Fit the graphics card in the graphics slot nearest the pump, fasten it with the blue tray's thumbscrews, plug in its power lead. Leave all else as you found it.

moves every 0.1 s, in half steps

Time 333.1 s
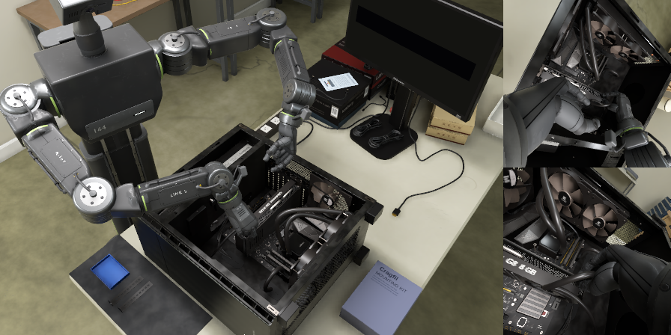C547 R492749427500598520565515426005t509529605i520545606m505548606r491536547l482536543e404696413 L509712455427531439456410507018t513482604i513439605m506463562r491466555l482467550e511668556

Rt505523491m500489495
R500504502t506524490i497489495m499488494
R500500502
R498502502m499488495
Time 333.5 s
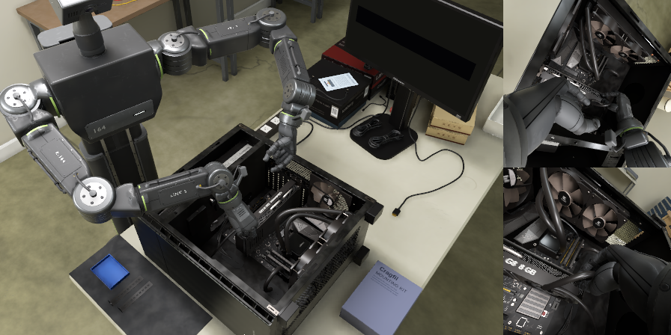C547 R492749427500598520565515426004t509529605i522543605m504548605r491536547l482536543e404696413 L509712455427531439456410507018t513482604i513439605m506463562r491466555l482467550e511669556

hold
R496504501
R496506501
R498506502
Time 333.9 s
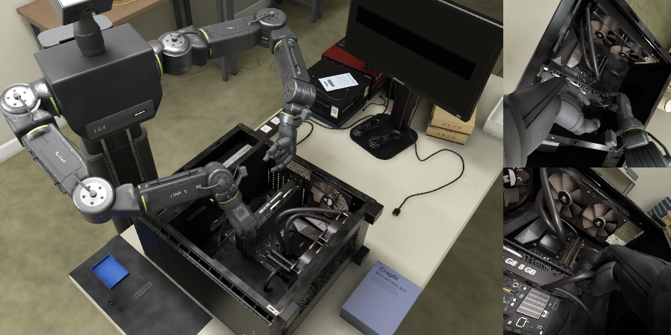C547 R492749427500598520565515426004t509529605i522543605m505548606r491536547l482536543e404696413 L509712455427531439456410507018t513482604i513439605m506463562r491466555l482467550e511669556

R500504502
R497502504
R496502501
R496504501
